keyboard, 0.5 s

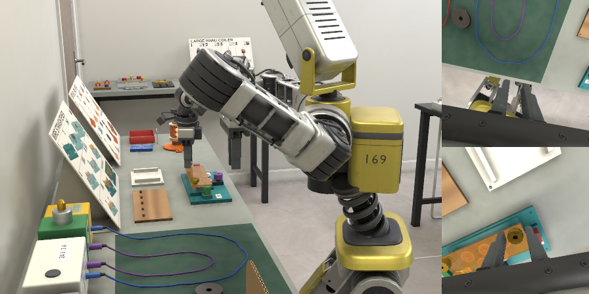R -109 527 1666, 0 100 0, 4 0 100, 34. L 26 381 1202, 0 100 0, -18 0 98, 21. Base. Camera 1413, 0 28 96, 100 1 0

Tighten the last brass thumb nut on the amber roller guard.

R> q2 x34
